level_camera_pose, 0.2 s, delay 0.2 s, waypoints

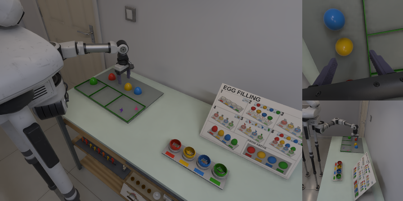R -146 669 984, 0 100 0, -57 0 -83, 75. Base. Camera 761, 3 65 76, 100 -5 0
R464667496500600500443500417075 B500500500

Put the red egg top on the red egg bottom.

R444667519500600500444500417075
